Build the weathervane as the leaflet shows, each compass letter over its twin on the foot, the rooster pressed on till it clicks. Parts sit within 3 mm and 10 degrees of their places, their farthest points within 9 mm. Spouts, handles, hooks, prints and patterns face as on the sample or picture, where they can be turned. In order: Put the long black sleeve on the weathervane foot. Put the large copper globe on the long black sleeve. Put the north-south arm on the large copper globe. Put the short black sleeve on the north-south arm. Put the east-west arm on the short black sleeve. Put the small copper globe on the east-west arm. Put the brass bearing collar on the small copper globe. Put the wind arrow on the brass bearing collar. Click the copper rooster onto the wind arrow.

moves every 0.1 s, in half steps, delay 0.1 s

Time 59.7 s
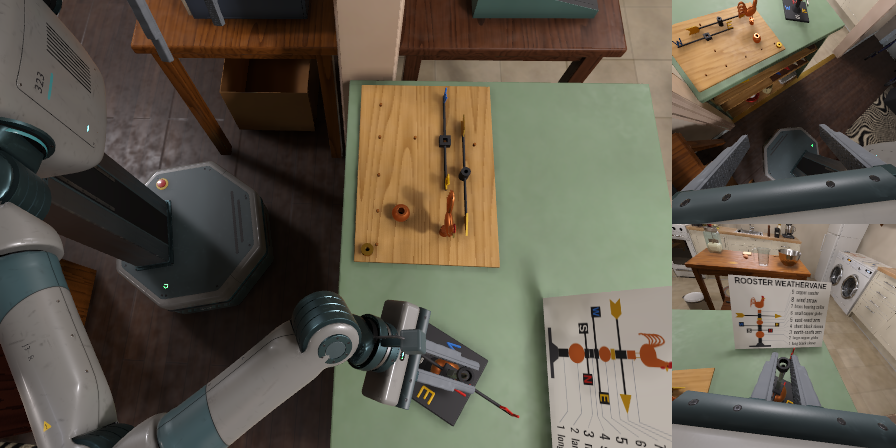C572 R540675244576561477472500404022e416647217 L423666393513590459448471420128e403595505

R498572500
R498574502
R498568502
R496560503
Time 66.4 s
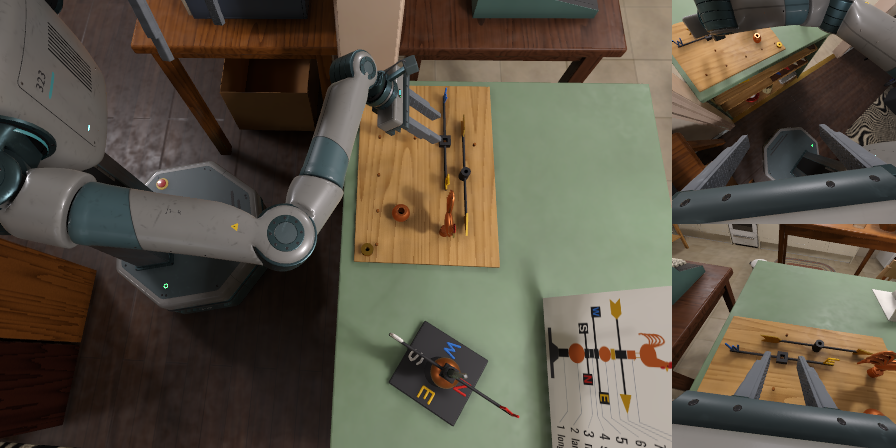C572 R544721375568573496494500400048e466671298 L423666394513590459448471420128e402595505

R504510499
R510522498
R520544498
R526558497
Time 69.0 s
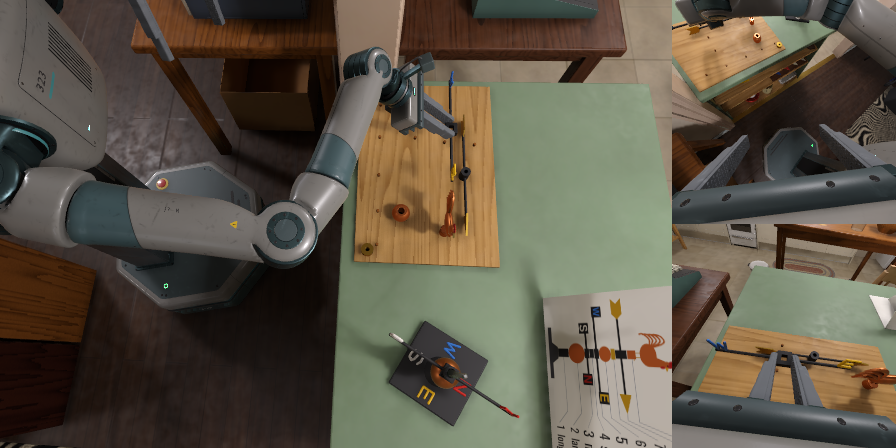C572 R550714372568573496493500400025e467667298 L423666394513590459448471420128e402595505

R489400414500512500500
R488416398500512500500e492456430
R488432386500514500500e486460421
R486448376500516500500
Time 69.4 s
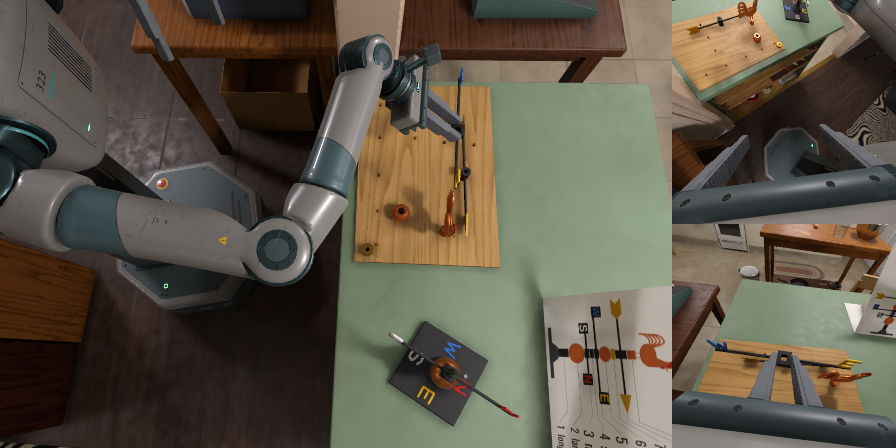C572 R549696358568573491487500401025e467658288 L423666394513590458448471420128e402595505

R484458371500518500500
R484464369500518500500
R484466369498518500500
R484466369498518500500
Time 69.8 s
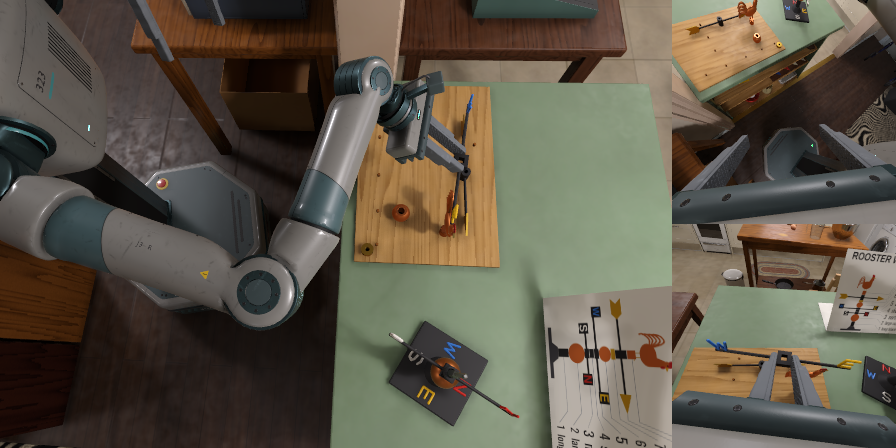C572 R546689337567573485478500402025e463653272 L423666394513590459448471420128e402595505

R484466371498518500500
R484464369500518500500
R484464371500518500500
R484464369500516500500e455480425
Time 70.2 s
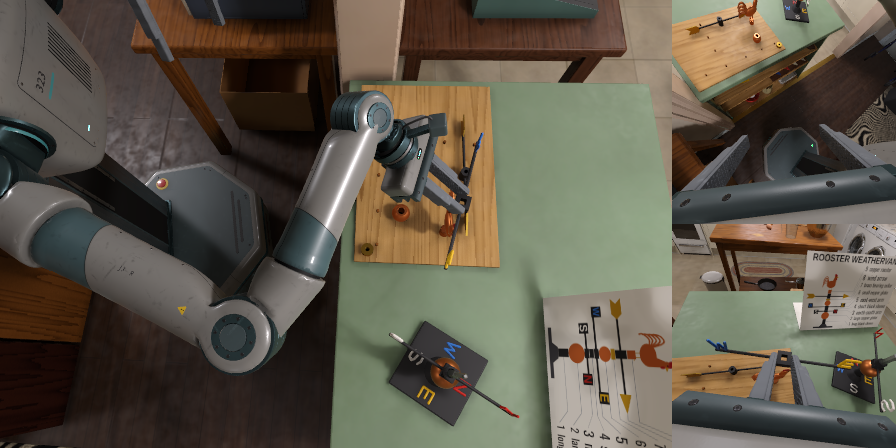C572 R544682311564573477467500406025e455650255 L423666394513590459448471420128e402595505

R482466371500516500500
R482464371500518500500
R482466371500518500500
R484464371498518498500
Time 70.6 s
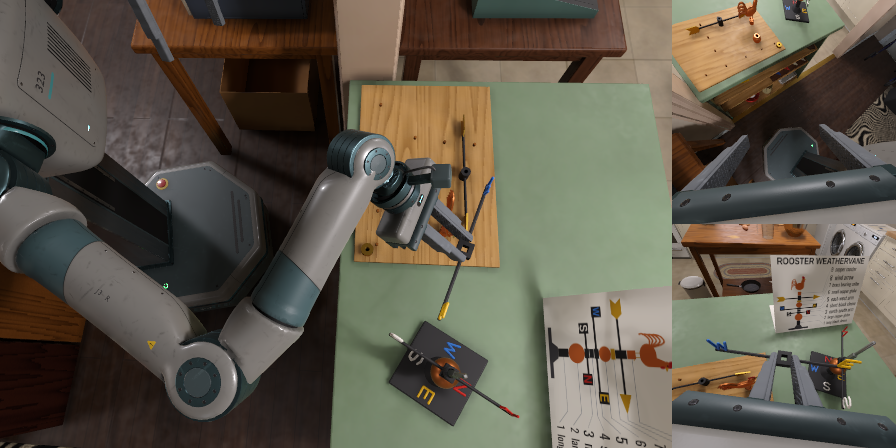C572 R541678292562573472459500409025e449648245 L423666394513590459448471420128e403595505

R482466371498518498500
R484466381498516498500
R486470397500514500500
R489478425500510500500
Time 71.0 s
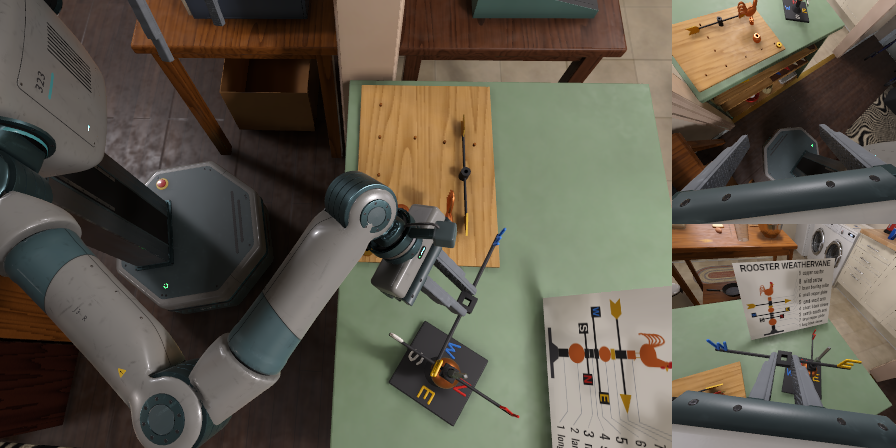C572 R539672269559573465449500414025e440646236 L423666394513590459448471420128e403595505

R492484451
R493490475
hold
R496496499500502500500
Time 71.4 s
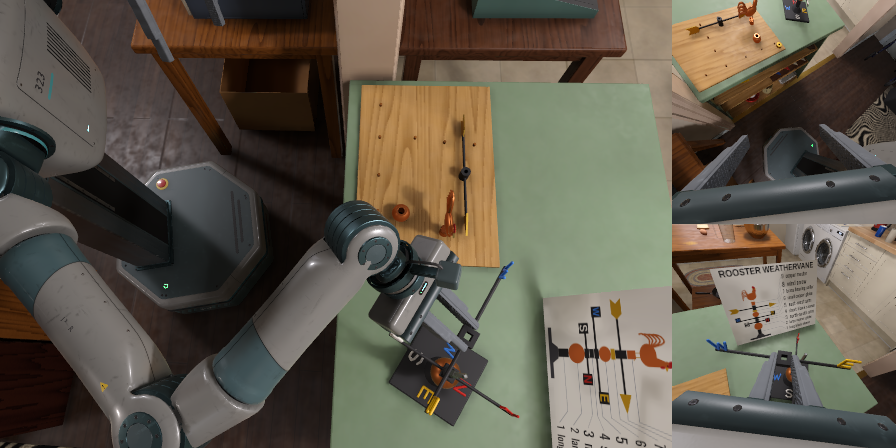C572 R538670258557573463446500416025e436645232 L423666393513590459448471420128e403595505

hold
hold
hold
hold
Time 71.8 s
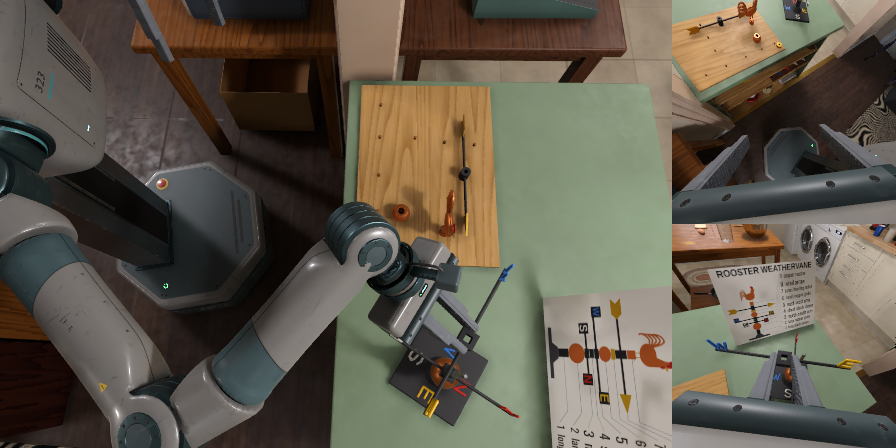C572 R538670258557573463445500417025e436645232 L423666393513590459448471420128e403595505

R497496505
hold
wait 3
R496496493
R496496478500502498500
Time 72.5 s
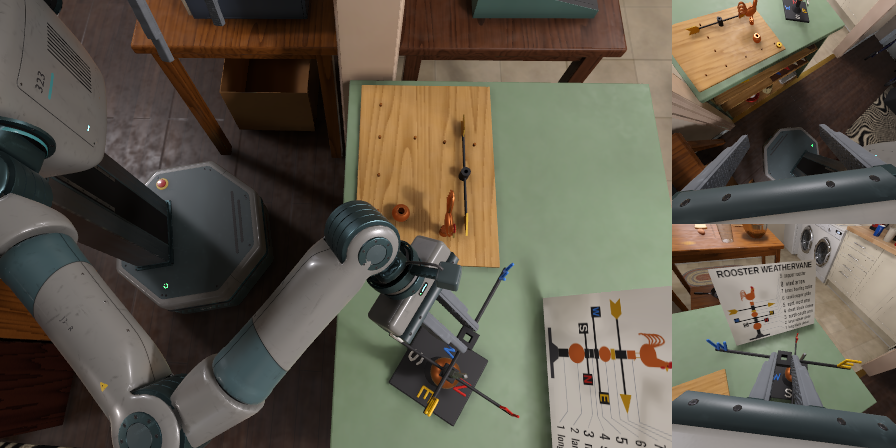C572 R538670258557573463445500417025e436645232 L423666393513590459448471420128e403595505

R497498452500504498500e482496481
R495500434500506498500
R495508434
R494514450500504500500
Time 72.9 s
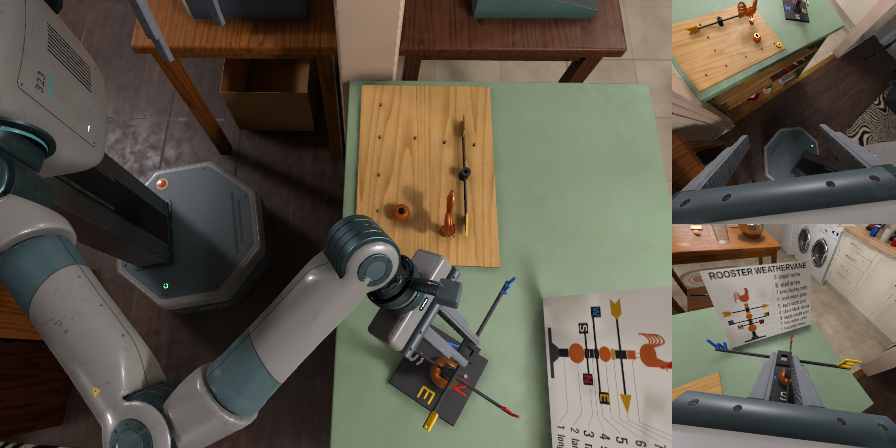C572 R538670252556573461443500418025e434644229 L423666394513590459448471420128e403595505

R497522474
R498524490
R498528500
R496532503
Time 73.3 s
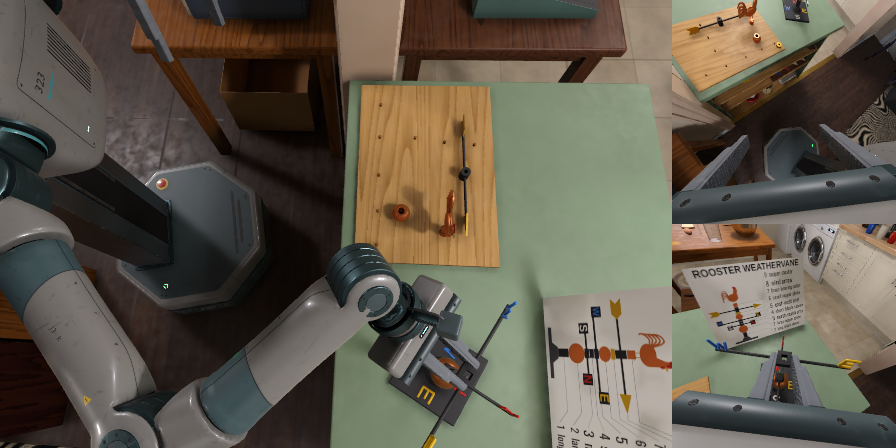C572 R537674245556573461442500419025e431646227 L423666393513590459448471420128e402595505

R496548501
R496566501
R498570500
R498566502
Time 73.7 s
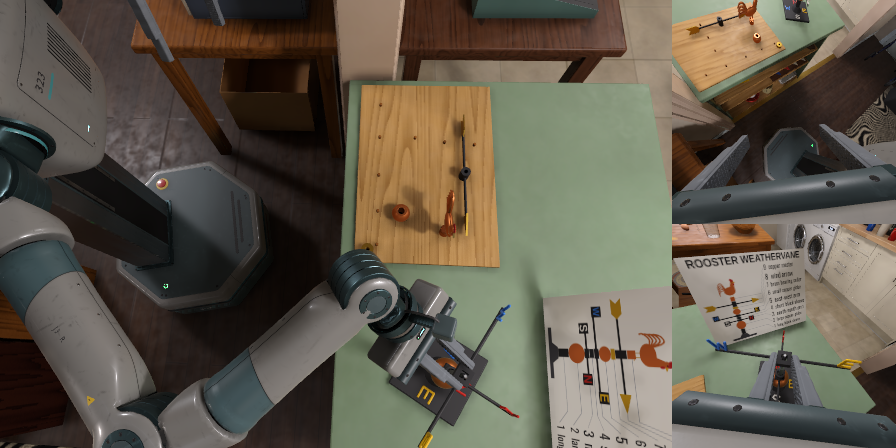C572 R537682245556573460442500419025e430649226 L423666393513590459448471420128e403595505

R498554502
R496550503
R496550503
R496552503
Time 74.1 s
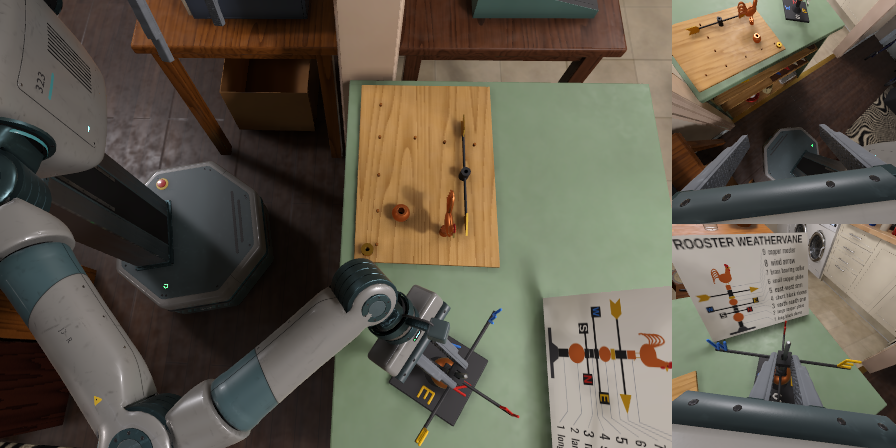C572 R537693245556573460442500419025e429653226 L423666393513590459448471420128e403595505

R496542503e503512504
R497526505e503506504
R496510503e505498503
Re505498503
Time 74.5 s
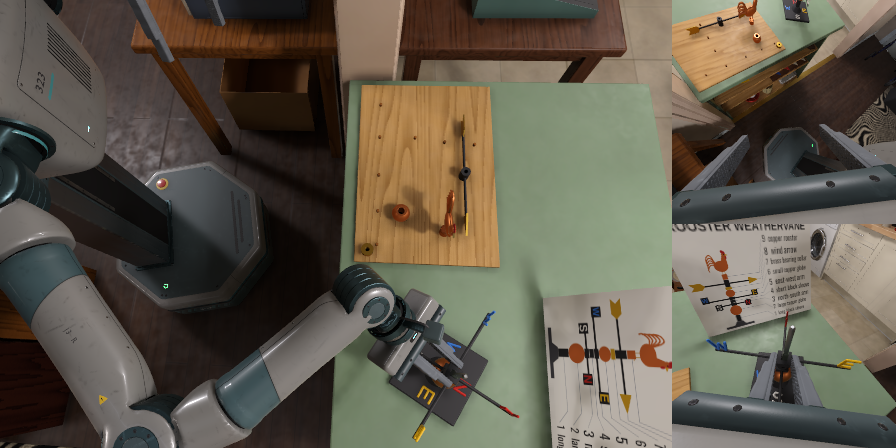C572 R537701245556573460442500419025e428655225 L423666393513590459448471420128e403595505

hold
hold
hold
R496496503500500500515
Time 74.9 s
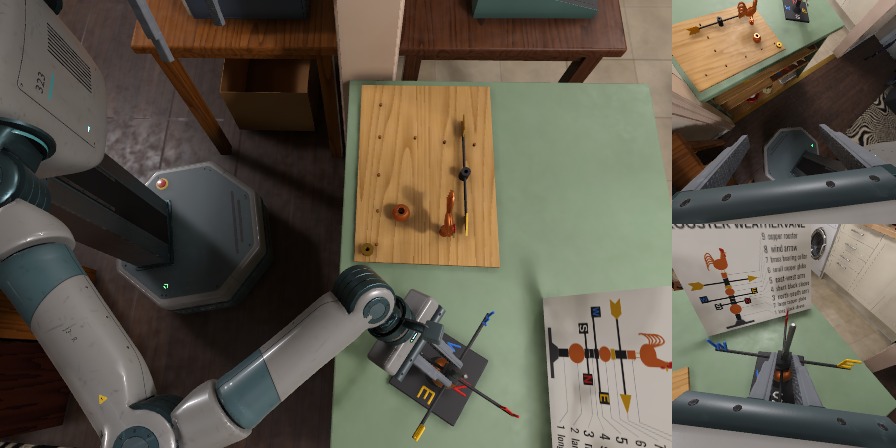C572 R537702245556573460442500419025e428655225 L423666393513590459448471420128e402595505

hold
hold
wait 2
R498498502
hold
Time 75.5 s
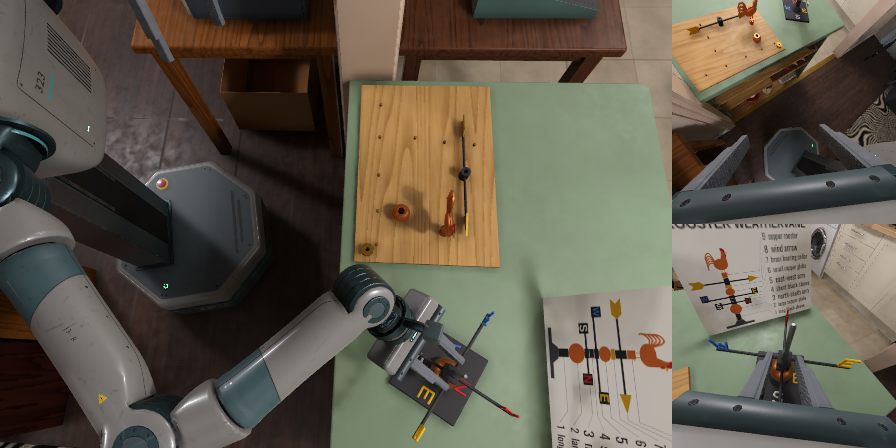C572 R537702245556573460442500419040e428655225 L423666393513590459448471420128e403595505

hold
R491488506
R482478514
R468462535500494498500
R458456557500488498522
R456464588497476496500
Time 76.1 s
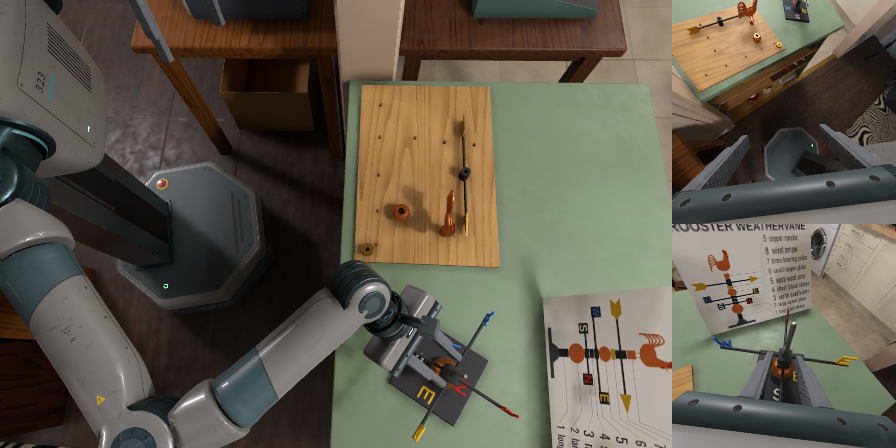C572 R535699247556573461442500418040e427654225 L423666393513590459448471420128e403595505

R461480610497466496500
R470500624497460496500
R478510625497456496500
R480516626499456496500e510510508
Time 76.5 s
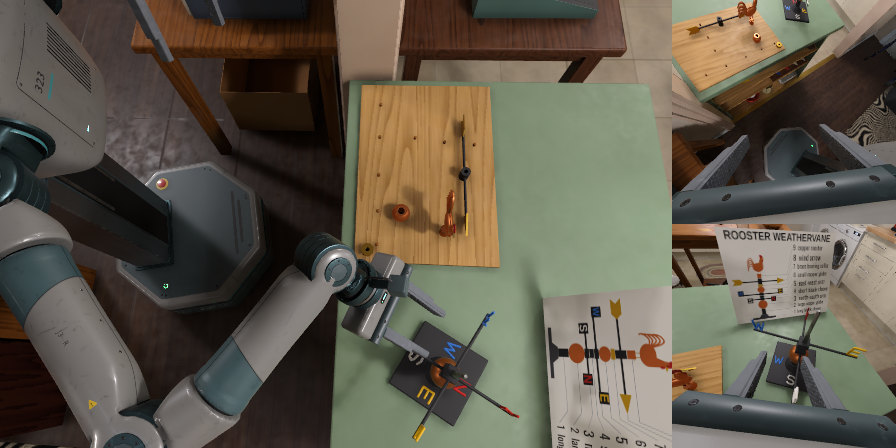C572 R529695264564571470457500410062e426654224 L423666394513590459448471420128e403595505

R480518624499454496500e510508508
R480518624499454494500
R479518622499454494500
R479522620501456494500
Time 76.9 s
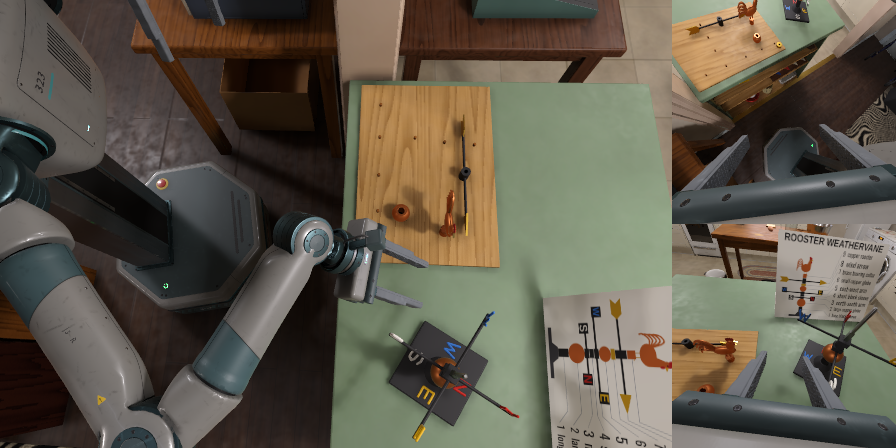C572 R526698285571569487483500401062e428655225 L423666394513590459448471420128e403595505

R479526618501456496500
R479534612501456496500e513522514
R480540606501454494500e511520514
R481552598501454494500
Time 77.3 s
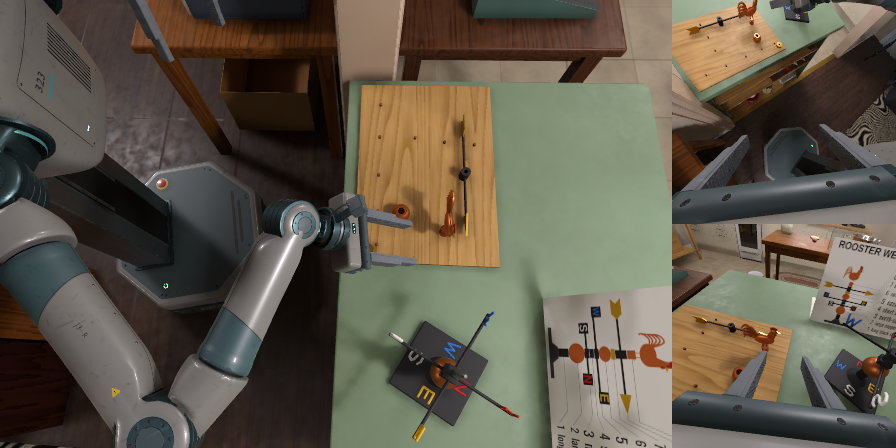C572 R523703305574567506509499400062e430659228 L423666394513590459448471420128e403595505

R481560589503454493500
R483564577503458495500
R486564562503464495500
R488552543502472498500
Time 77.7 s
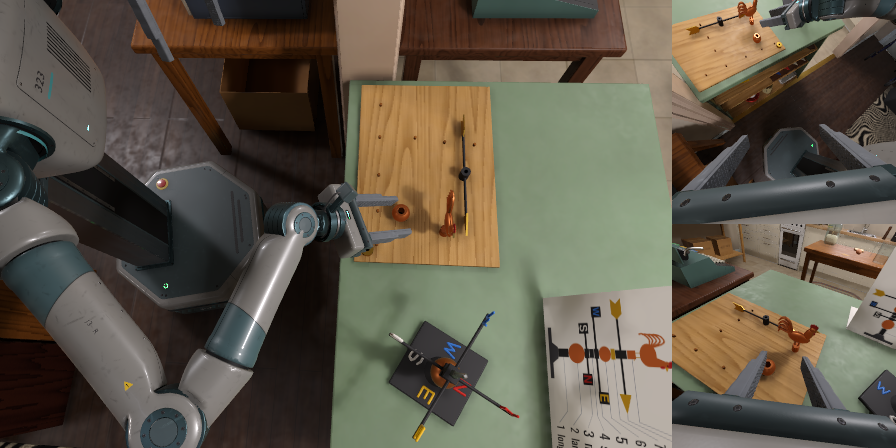C572 R520713321572564527535499406062e430664229 L423666394513590459448471420128e403595505

R491536528502482498500
R495516515502490500500
R495506507500494500500
R498500502500498500500
